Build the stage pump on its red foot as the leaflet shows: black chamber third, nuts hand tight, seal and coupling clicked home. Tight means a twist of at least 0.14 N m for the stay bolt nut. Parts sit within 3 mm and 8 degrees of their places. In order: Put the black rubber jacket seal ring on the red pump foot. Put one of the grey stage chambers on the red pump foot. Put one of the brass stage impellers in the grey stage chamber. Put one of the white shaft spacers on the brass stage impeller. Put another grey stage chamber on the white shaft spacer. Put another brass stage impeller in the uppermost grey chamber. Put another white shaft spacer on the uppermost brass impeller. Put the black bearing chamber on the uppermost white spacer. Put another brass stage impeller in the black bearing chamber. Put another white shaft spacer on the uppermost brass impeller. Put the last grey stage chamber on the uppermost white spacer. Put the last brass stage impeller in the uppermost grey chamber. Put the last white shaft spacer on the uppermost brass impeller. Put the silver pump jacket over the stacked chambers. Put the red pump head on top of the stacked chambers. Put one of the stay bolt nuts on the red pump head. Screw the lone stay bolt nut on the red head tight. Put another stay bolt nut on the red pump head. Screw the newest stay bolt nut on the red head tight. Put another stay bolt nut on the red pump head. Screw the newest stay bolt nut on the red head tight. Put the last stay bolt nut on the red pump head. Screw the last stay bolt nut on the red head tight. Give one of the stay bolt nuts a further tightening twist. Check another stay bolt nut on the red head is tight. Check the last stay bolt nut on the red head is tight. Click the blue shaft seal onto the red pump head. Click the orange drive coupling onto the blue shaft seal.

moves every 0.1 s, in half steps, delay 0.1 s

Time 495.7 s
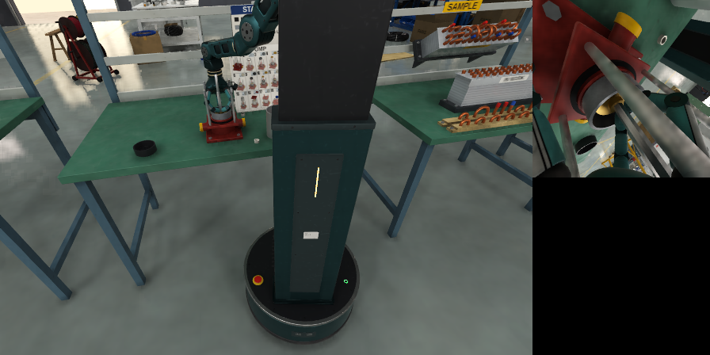C537 R452611512512579440515439422078t500384632i512507633m489506633e493532491

Rm493504504
Ri504502503m493504504
Ri498499502m500500503
Ri496498501m504498501
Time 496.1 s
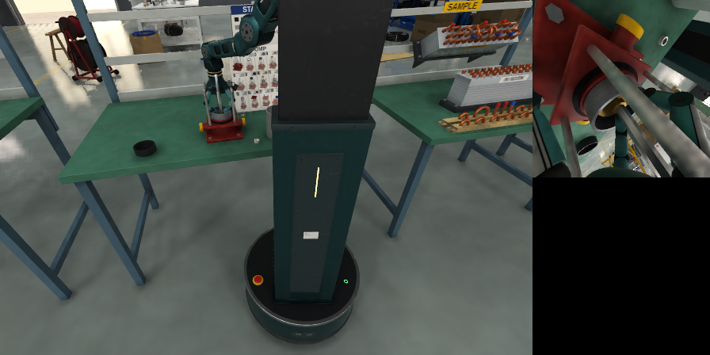C537 R452612512512579440515439422088t500384632i518510637m483510636e493532491

Ri496498501m504498501
Ri497498501m504498501
Rm504498501
Ri497499502m504498501
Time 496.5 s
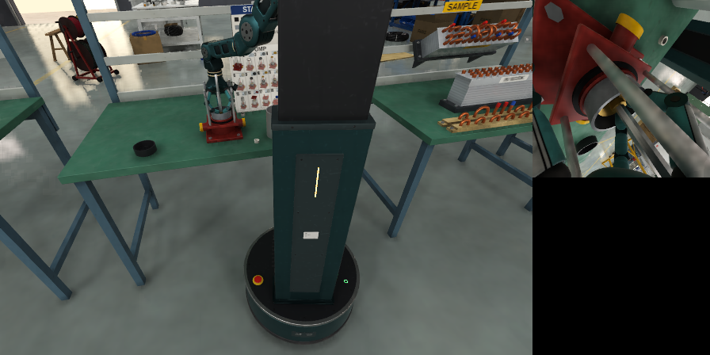C537 R452612512512579440515439422082t500384632i514508639m487508638e493532491

Rm502499501
Ri499500502m500500502
Ri502501503m497502503
R500500500i505503504m495503504
R500488500i507504504m492504504
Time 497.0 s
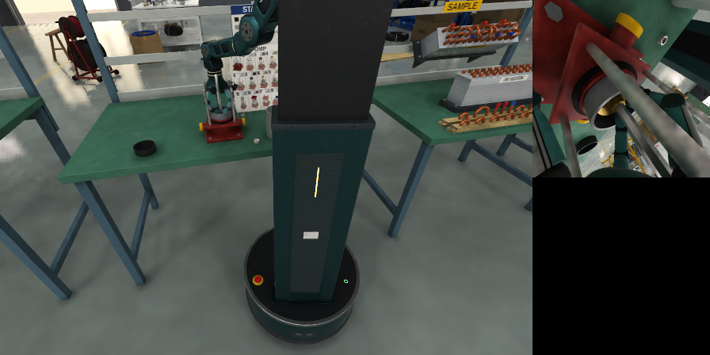C537 R452611512512579440515439422081t500384632i513508642m487507641e493532491

R500472498i508505504m492505504
R500446498i504502503m497502503
R502426500i498499501m503498501
R502422500506500501500i496498501m504498501
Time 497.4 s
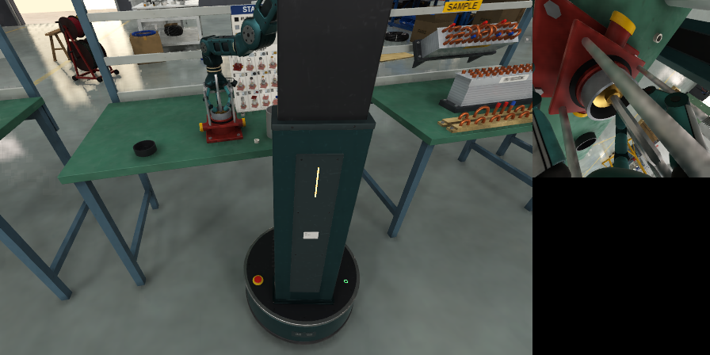C537 R452605512512579440515439422093t500384632i521512647m479512646e495534489

R500430500514500503500i496498501m504498501
R500440500532500504500
R500444502547500509500i499499502m501499502
R500434500555500510500i500500502m500500502
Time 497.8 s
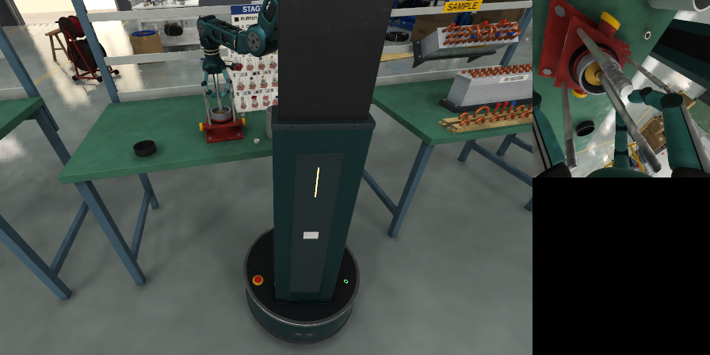C537 R452591513510587451516450415087t500384632i517510648m483510647e499539483

R500420500555500510500i501501502m499501502
R500410500547500509500i502501502m498501502
R500412500537500507500i502501502m498501502
R500432502526500505500i502501502m498501502
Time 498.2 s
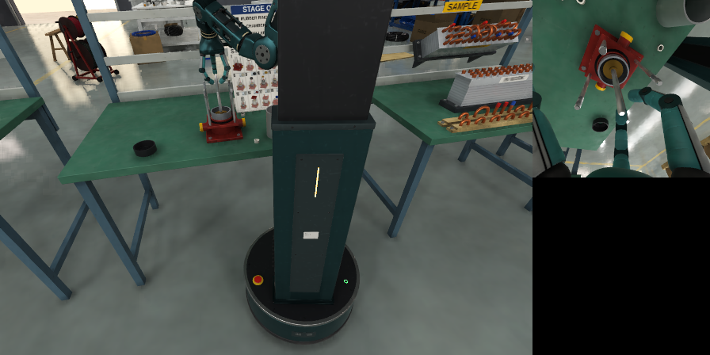C537 R452575514503599487518487403088t500384632i518511650m483510650e504545472

R500456502516500501500m498501502
R498478502
hold
hold
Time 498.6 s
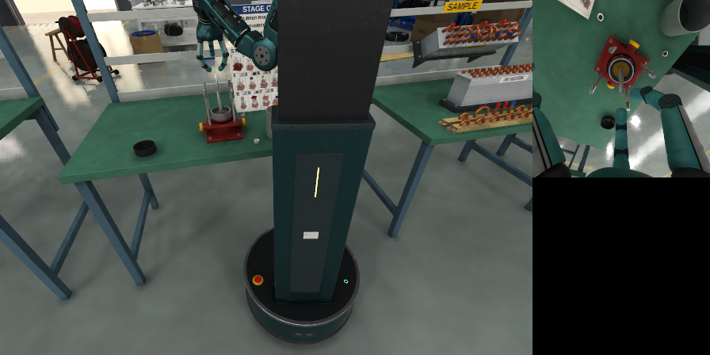C537 R452565514501600501519501402092t500384632i520512652m480512652e502544471

hold
Rt500502501i503502501m497502501
Rt500509507i515509504m485509504
Rt500519515i531518505m469518505
Rt500526517i537521502m463521502
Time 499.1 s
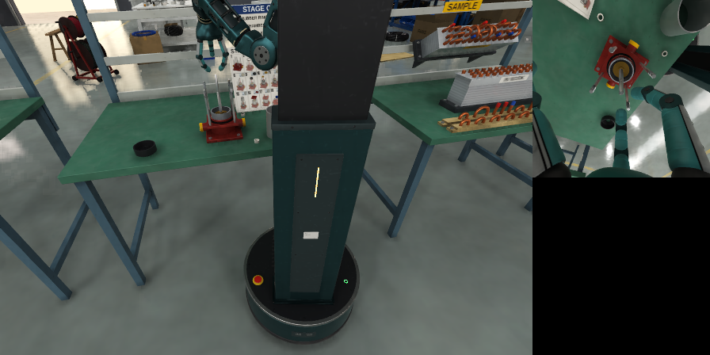C537 R452565514501600501519500402097t500387635i525514654m475514654e502544471

Rt500520512i536521496m464521496
Rt500512506i525514494m475514494
Rt500505502
Rm495503498
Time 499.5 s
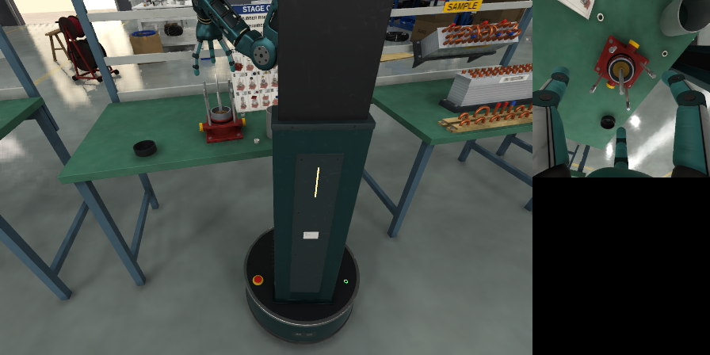C537 R452565514501600501519500402146t500413652i568539654m432539654e502544471

hold
R504502499t500511500i495497500m505497500
R509504494500498502500t500514500i490494500m510494500
R517514487500496502500t500511500i490494500m510494500
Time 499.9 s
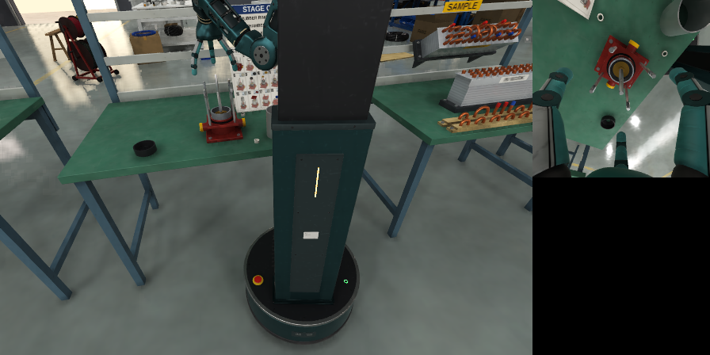C537 R452565514501600501519500402147t500418653i571541652m429541653e502544471

R526526481502494502500t500507500i490494500m509495500
R533538474500494502500t500505500i490494500m510494500
R536544470t500504500i490494500m510494500
R538548471500502502500t500505500i490494500m510494500
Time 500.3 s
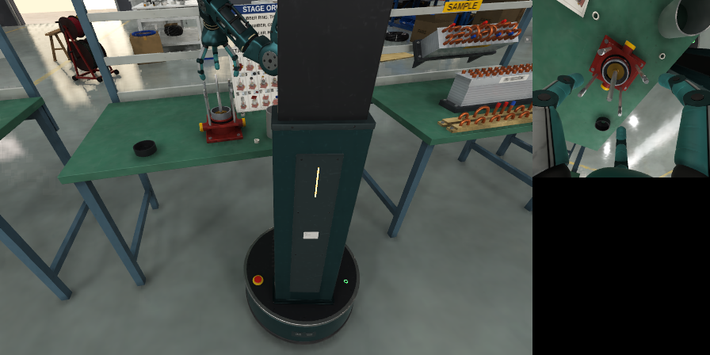C537 R457570510500600501522501402117t500432653i557533653m442533653e510548466

R538550473500508500500t500507500i490494500m510494500
R537550475500514500500t500508500i490494500m510494500
R537550475500518500500t500509500i490494500m510494500
R537550475500522500500t500509500i490494500m510494500
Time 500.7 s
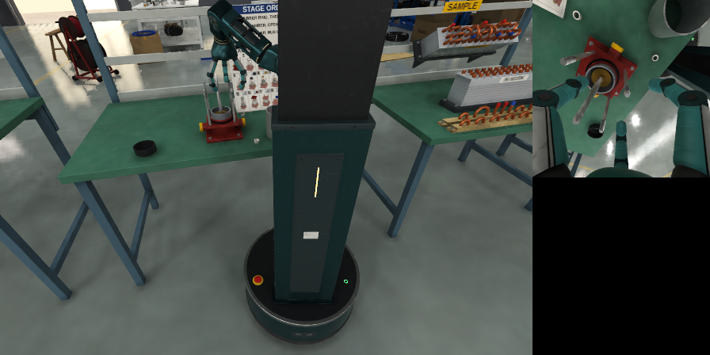C537 R465580504499600501517501401093t500440653i545526653m455526653e521551460

R537550475500526500500t500509500i490494500m510494500
R537552475500528500500t500508500i489494500m511494500
R535552474500528500500t500511500i489494500m511494500
R533552476500528498500t500512500i489494500m511494500
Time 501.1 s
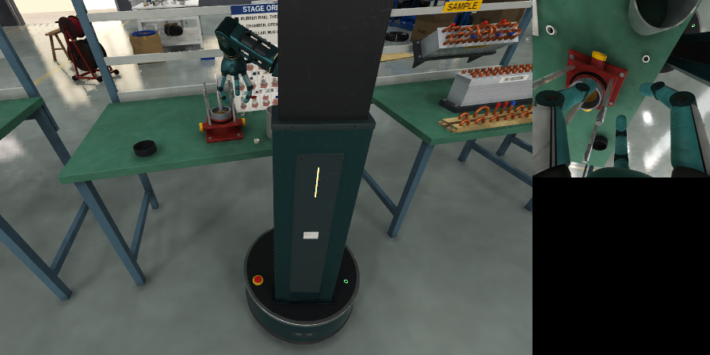C537 R472591499499600501499501400066t500451653i533519653m467519653e531552455

R533552476500528498500t500512500i495497500m505497500
R533554476498528500500t500513500i495497500m505497500
R533554478498528500500t500513500
R532554482498530500500t500503499i494496498m507496498
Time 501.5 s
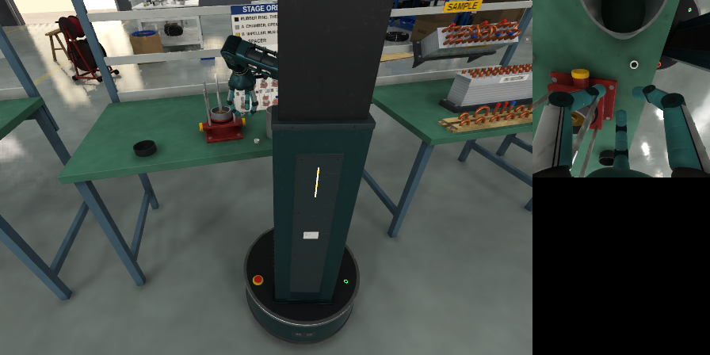C537 R479602493500600501478501402042t500467653i523513653m476514653e537552452

R533550486498532500500t500502500i499499500m501499500
R529548489498532500500t500503500
R524546492500528500500
R517540495500522500500t500502500
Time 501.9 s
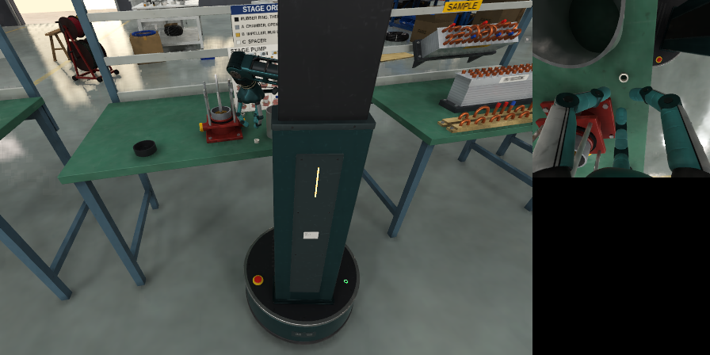C537 R486613490500600500457500410032t500473653i520512652m480512653e540552451

R511530498500512500500
R504518499
hold
hold
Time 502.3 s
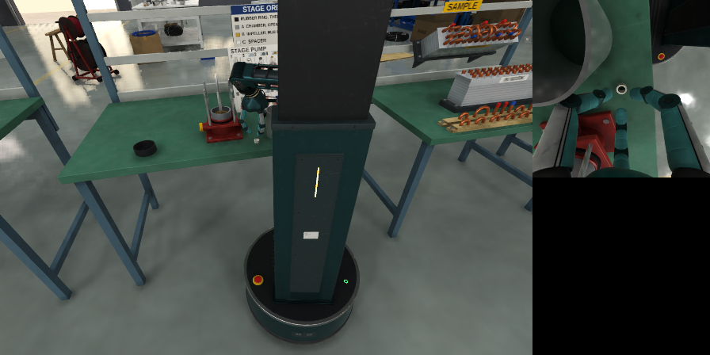C537 R489620489500600500448500415031t500476653i521512653m479512653e540552451

hold
R498514500
R498528500
R498536500
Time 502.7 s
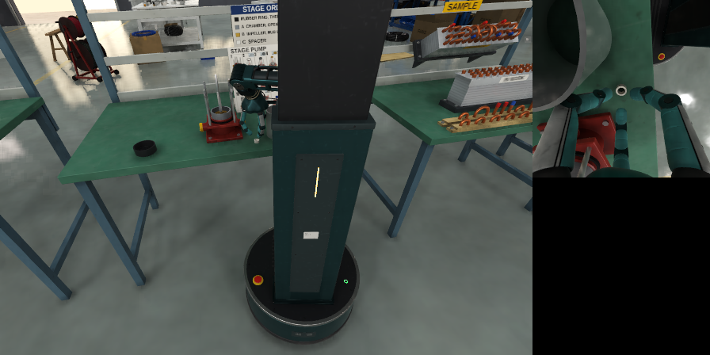C537 R489622489500600500448500415031t500476653i521512653m479512653e540552451

R498536500
R500530500
R502522500
R502512500
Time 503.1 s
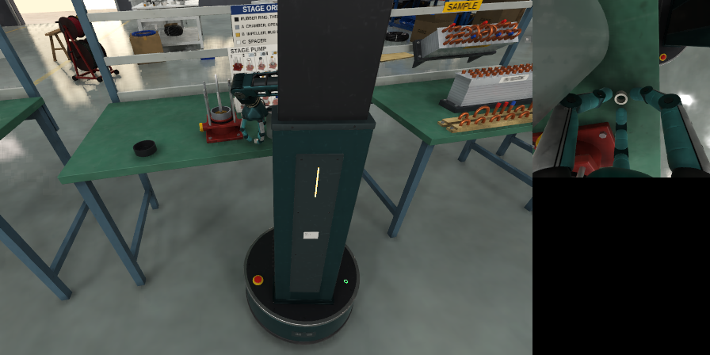C537 R488629489500600500448500415031t500476653i521512653m479512653e538552452

hold
hold
Rt500505500i496498500m505497500
hold
Rt500505500i496497500m505497500
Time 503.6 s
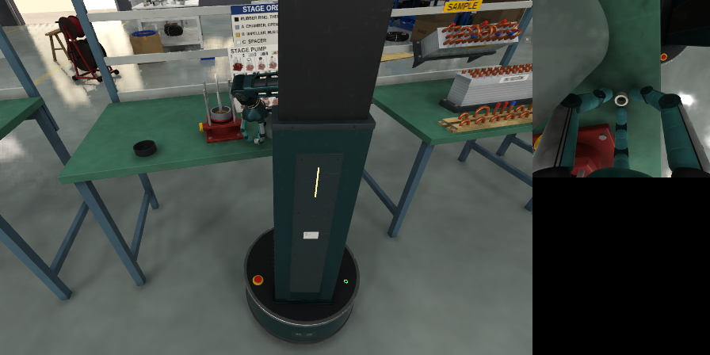C537 R488629489500600500448500415030t500477653i520512652m480511653e538552452

Rt500505500i496498500m505497500
Rt500505500i496498500m505497500
Rt500505500i496498500m505497500
Rt500502499i497498499m503498499
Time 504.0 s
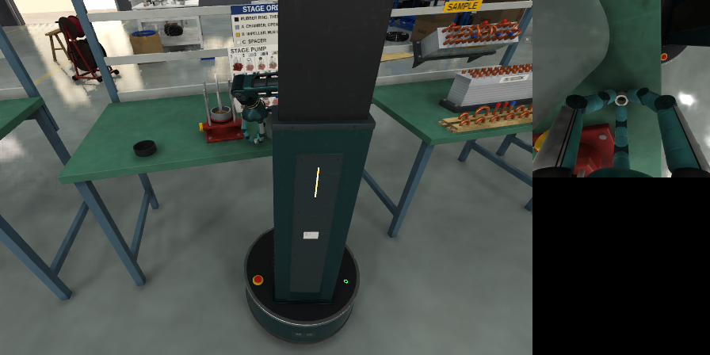C537 R488629489499600500448500415018t500483653i516509653m486508653e538552452

Rt500505497i493496496m507496496
R502506498t500507496i491495495m509495494
Rm508495495
Rt500506497i493496496
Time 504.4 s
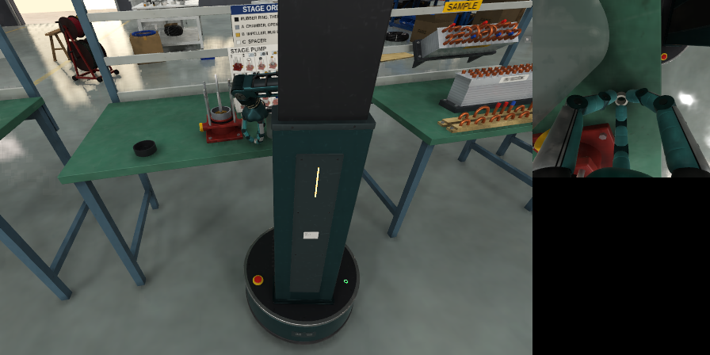C537 R488629489499600500448500415016t500484652i515508652m487508652e538552452

hold
hold
hold
R502492498
R502478498
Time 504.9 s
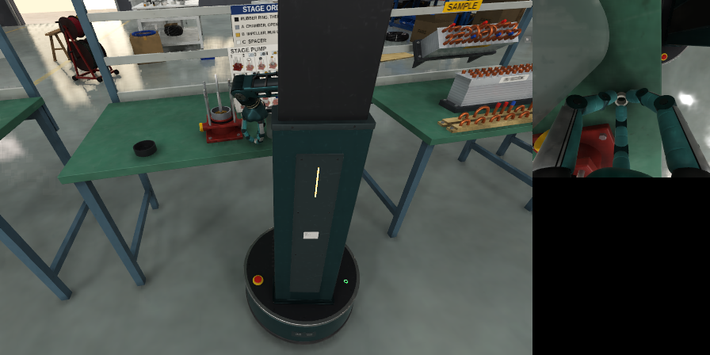C537 R488629489500600500448500415016t500484652i515508652m487508652e538552452

R500458500
R498442500500498500500
R487422502500488498500
R475404503500476498500
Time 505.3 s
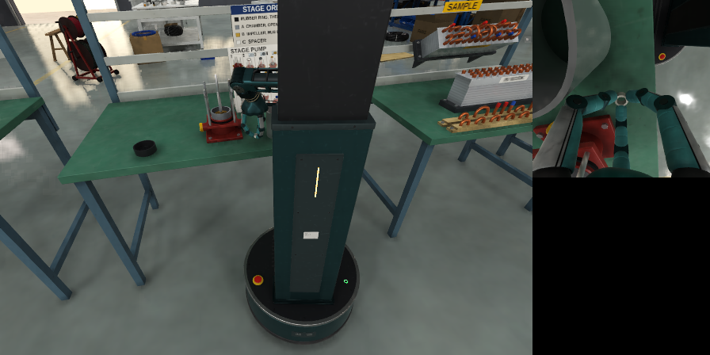C537 R488621489500600500448500414016t500484652i515508652m487508652e540552451

R466388510500470498500
R462380517500470498500
R461378523500474500500
R460380527500476500500
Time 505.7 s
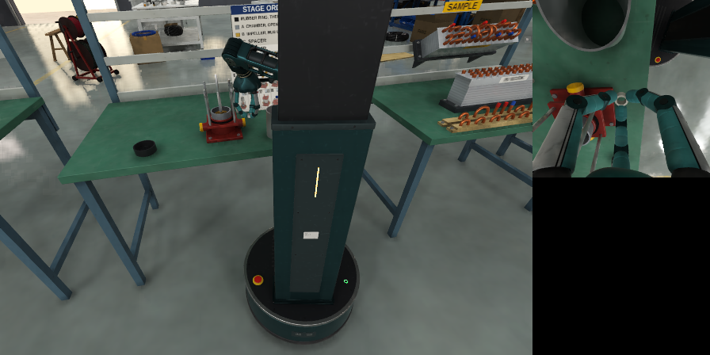C537 R482599491501600501466501406016t500484652i515508652m487508652e537552452

R453386534500474500500
R441394542500470500500
R429410554500466500500
R419426562500462500500
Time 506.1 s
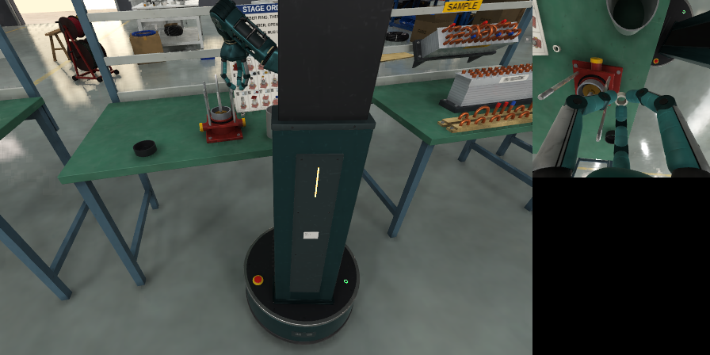C537 R472575498500600501484501401016t500484652i515508652m487508652e521551459

R417452564500462500500
R424478557500464502500
R448502539500474502500
R469514523500486502500
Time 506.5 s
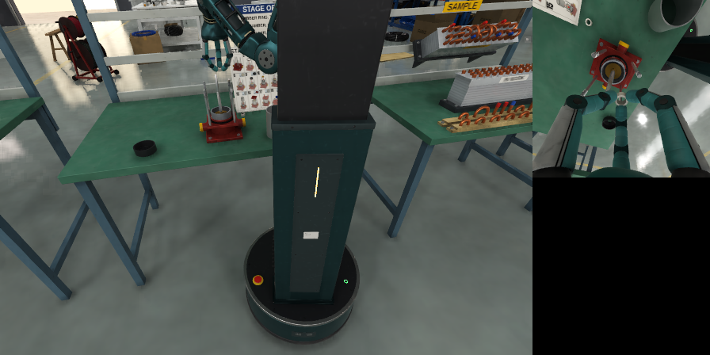C537 R455564511500600500511500401016t500484652i515508652m487508652e504546469

R488512508500494502500
hold
R500502498
hold
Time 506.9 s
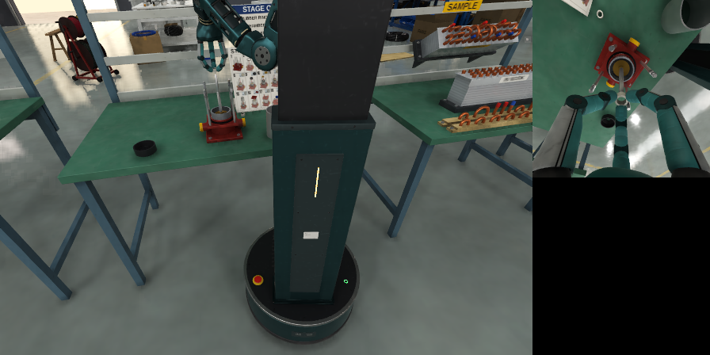C537 R451565514499600499518500402016t500484652i515508652m487508652e503545471

hold
hold
R502510500
R504518503
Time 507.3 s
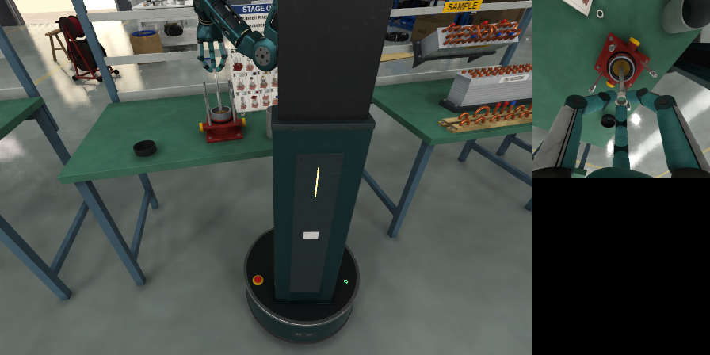C537 R451566514499600500518500402016t500484652i515508652m487508652e503545470

R502524502
R500530500
R500548500502500500500
R500564500
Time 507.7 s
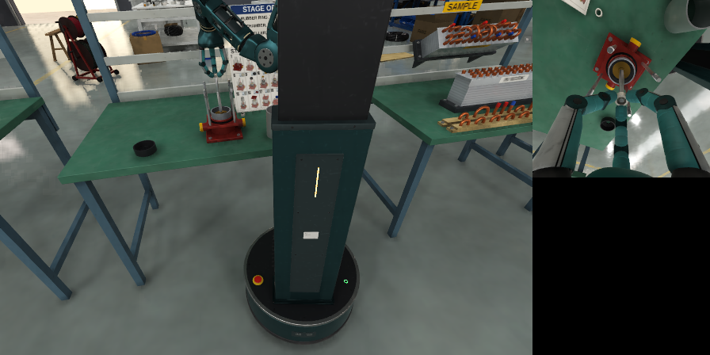C537 R452572514499600500518500402016t500484652i515508652m487508652e505546469

R502566500
R500556500
R500546500
R500538500
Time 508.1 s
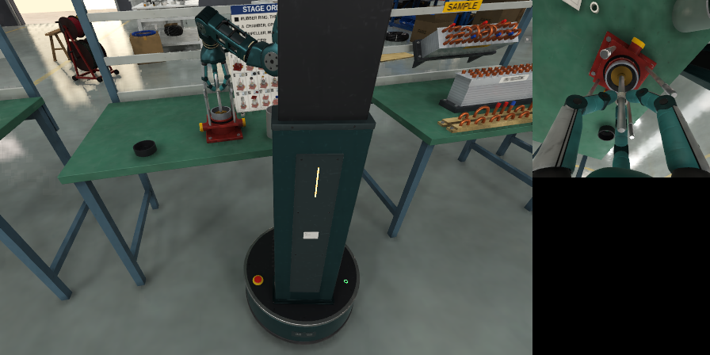C537 R452585514499600500518500402016t500484652i515508652m487508652e510548467

R500536500
R500534500
R500522500
hold
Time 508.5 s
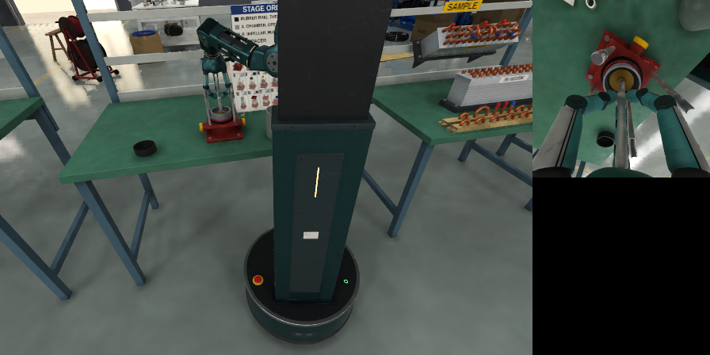C537 R452592514499600500518500402016t500484652i515508652m487508652e512548466

hold
hold
R500498502488500498500
R499498504476500496500t500505498i494495497m507496497
R499496508467500494500i494495497m506496497
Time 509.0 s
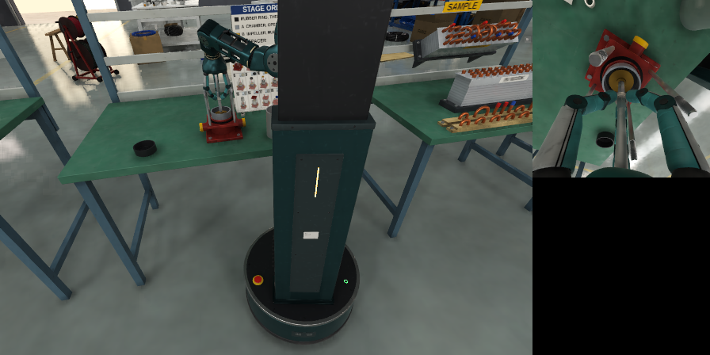C537 R452593514500600497518498402016t500484652i515508652m487508652e511548467

R500496508461500493500i494496497
R499496508459500492500t500504498i494496497
R499498508459500492500i495496497m506497497
R499498508461500493500t500503499i495496498
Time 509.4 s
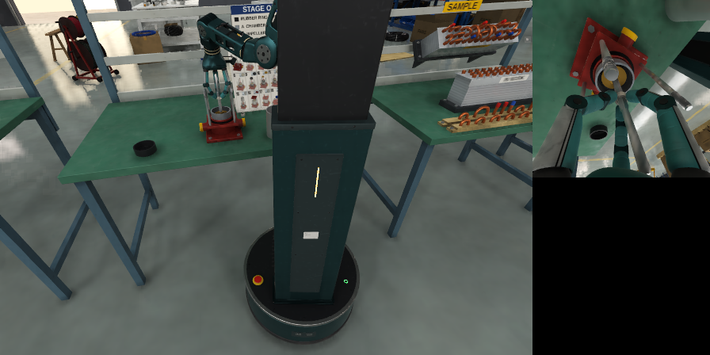C537 R452592515504596471517470406016t500484652i515509652m487508652e504544476

R499502508463500493500t500503499i497497498m504498498
R499514506474500495500t500504499i496497498
R500530502t500503499i496497498
R502540498498500500500t500501500i497497499m503498499
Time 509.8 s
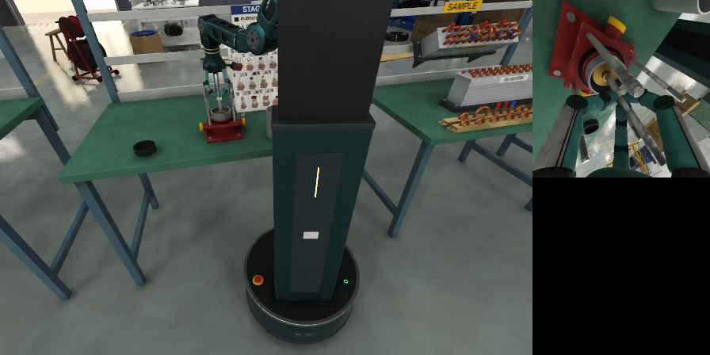C537 R451593516509585447515447417013t500486651i514508651m488507651e498537487

R500542498i498498499m502499499
R500538498t500499500i499499500m501500500
R500532498i500499500
R500520498t500499500i500499500m499500500
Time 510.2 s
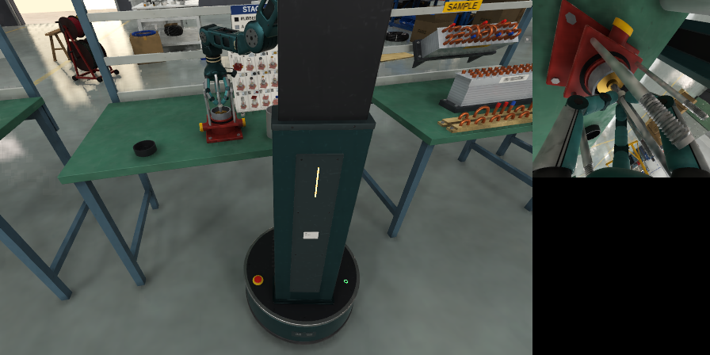C537 R451600516509584446515445418013t500485652i514508651m488507652e497536488

R500508498
Rt500501500i499499499m501500500
Rt500499501i501500501m498501501
Rt500496501i504502501m495503501
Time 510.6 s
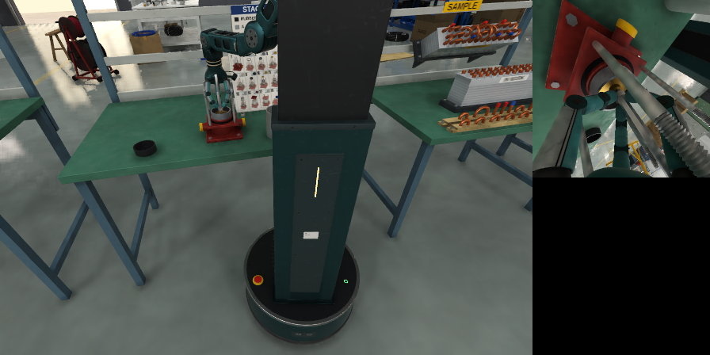C537 R451603516509584447515446417015t500484652i514508652m487507652e497536488

Rt500495501
R500500500
Rt500499500m499500500
R500498502t500501500
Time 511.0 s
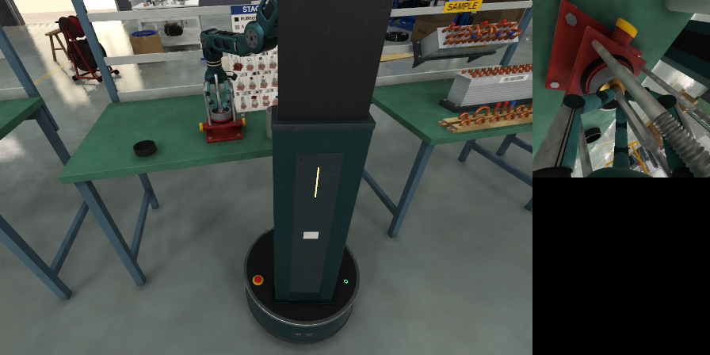C537 R451603516509584447515446417024t500479653i517510653m483510653e497536487

R500484502
R500466500
R500446498502500500500
R500432498506500501500
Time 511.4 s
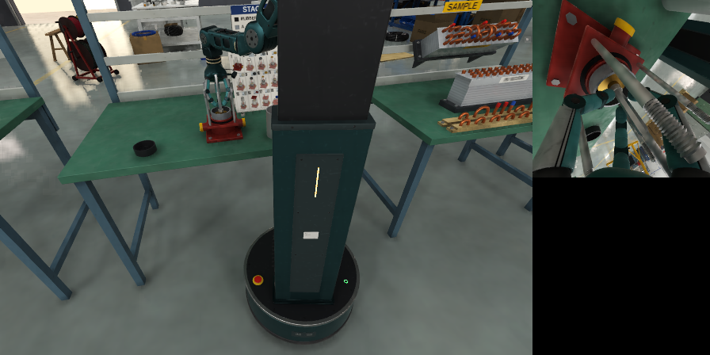C537 R451600516509584447515446417024t500480653i518510653m482510653e497536487

R501432496522500502500
R501440492538500505500
R502434488549500509500
R505422487555500510500
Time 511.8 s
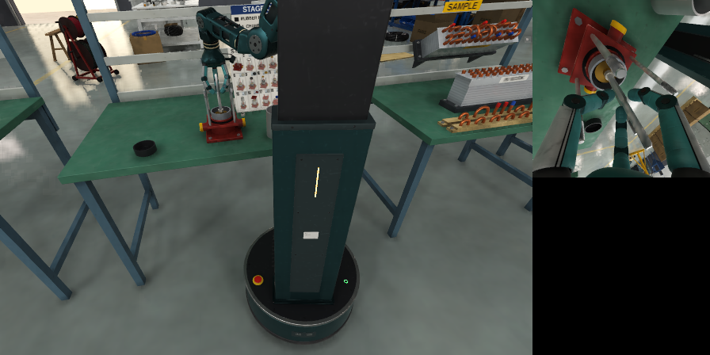C537 R451586516506592461516460410024t500480653i518510653m482510653e500540481

R504412489547500509500
R501408492535500507500
R500428498524500503500
R498454502514500501500
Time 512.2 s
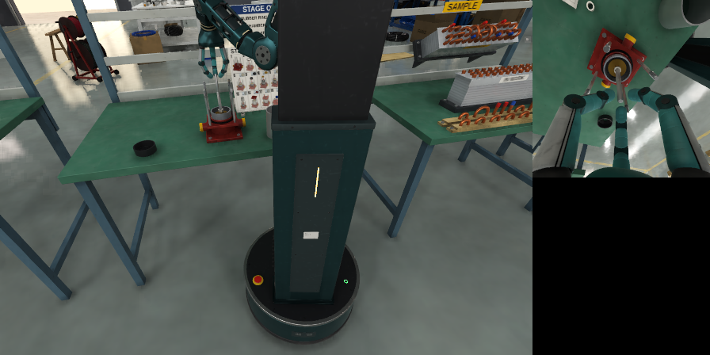C537 R452569514500600494518494402024t500480653i518510653m482510653e503545472

R498478502
hold
hold
hold
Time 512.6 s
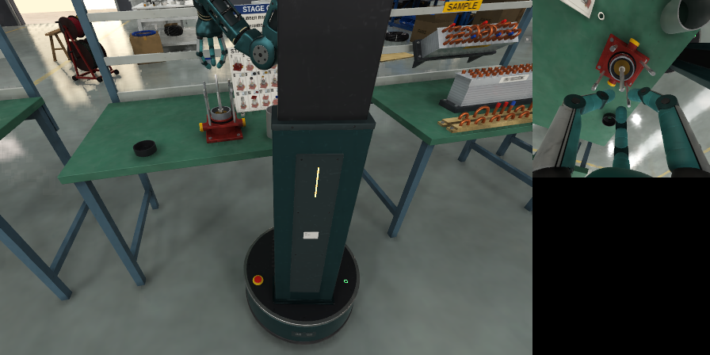C537 R452562514499600500518500402024t500480653i518510653m482510653e501544471

R511500508500508502500t500496500i503501500m497501500
R521502516497518504500
R541510532493534505500
R560520546491550506500
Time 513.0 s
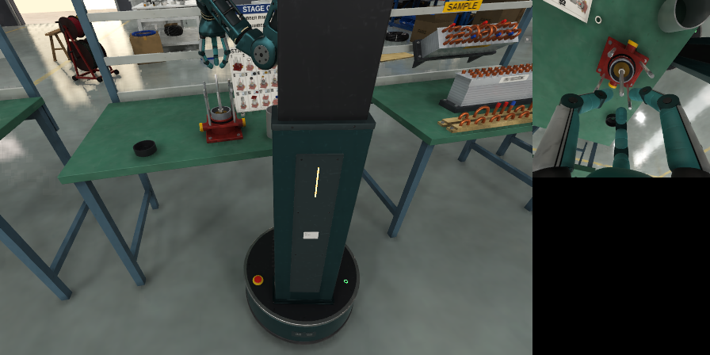C537 R454563516498600499509499400029t500477653i520511653m480511653e502544472

R581536558487568506500
R594548563487576506500
R601556560487578504500
R601560556487578502500
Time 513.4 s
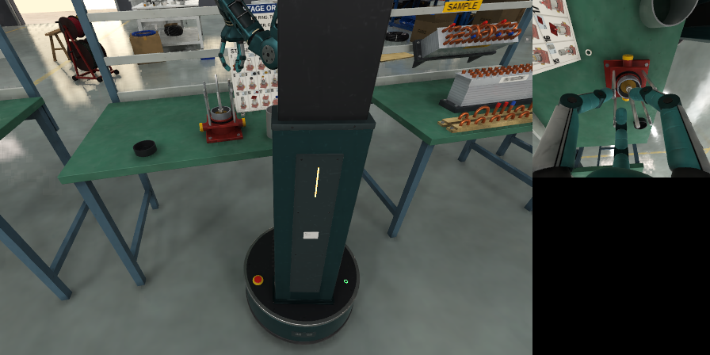C537 R472571528490599492461489409030t500476653i520512653m480512653e509546476

R604562550488576500500
R608560545488572498500
R611558539490572498500
R613554536492572499500
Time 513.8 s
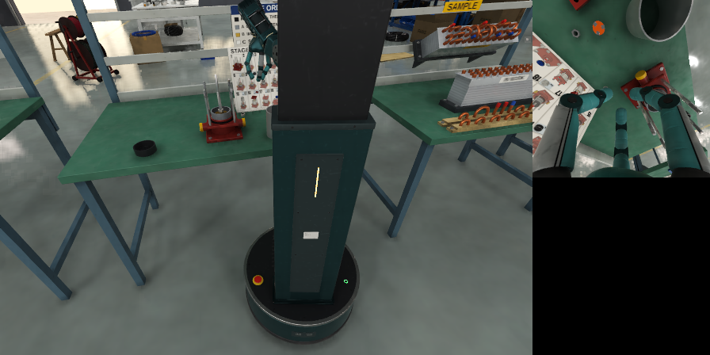C537 R494584538484598490419481445030t500476653i520512653m480512653e518547480

R616552532494570497500
R619550529496570497500
R620546523496572497500
R619542519498572498500
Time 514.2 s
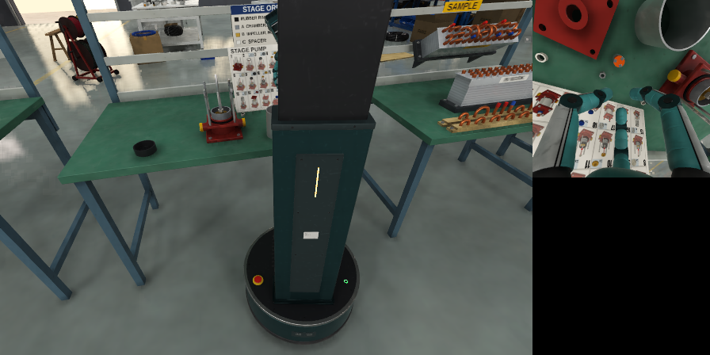C537 R519595544480598495402480494030t500476653i520512653m480512653e526547483

R621540517501574496500
R624538513503574496500
R625536507505574497500
R624534503505576497500
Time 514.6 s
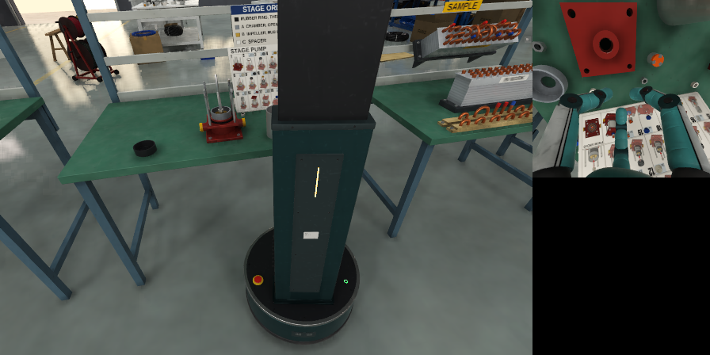C537 R545603547481598506413481545030t500476653i520512653m480512653e535546486

R622534501506580499500
R618534498510580500500
R604532497510574502500
R584528498510562502500
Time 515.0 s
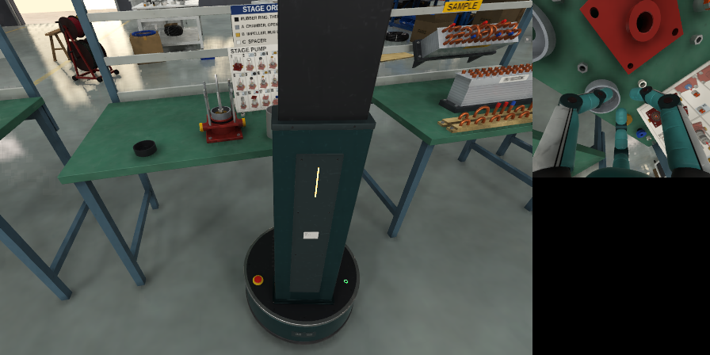C537 R571611547488597520452477585030t500476653i520512653m480512653e545544489

R555524498506542501500
R529522497504524501500
R510512500502510500500
R502504500
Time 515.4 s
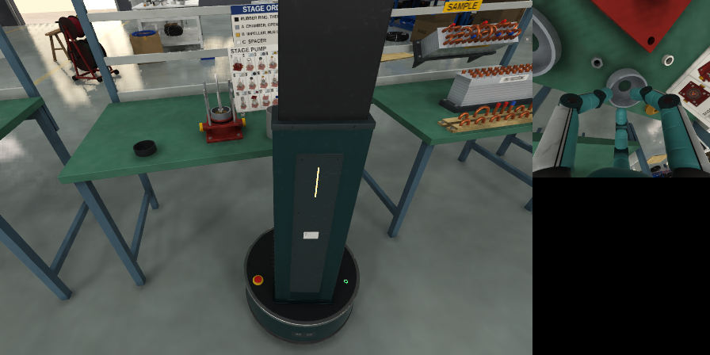C537 R581616547493596527477472593030t500476653i520512653m480512653e552542490

hold
hold
R498516498
R496530497
R496536497
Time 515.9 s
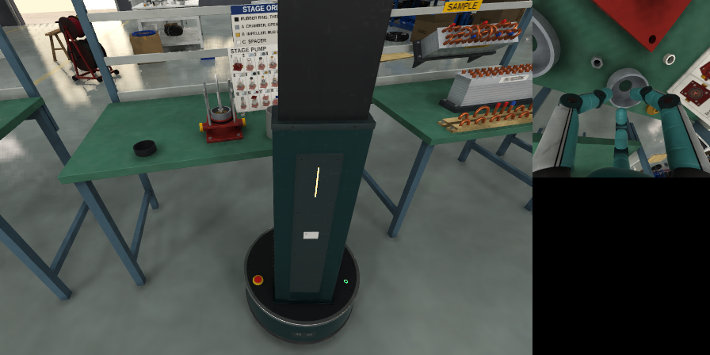C537 R581617547493596527477472593030t500476653i520512653m480512653e552542490

R498534500
R500530500
R500522500
R500512500
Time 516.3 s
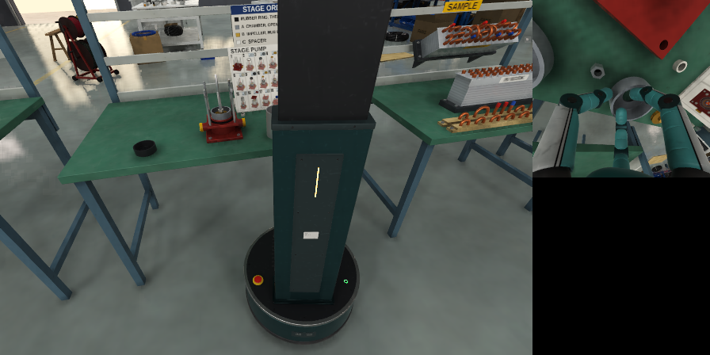C537 R581625546493596527477472593030t500476653i520512653m480512653e553541492

hold
hold
Rt500501500i497498500m503498500
Ri495497500m505497500
R500502498500502500500
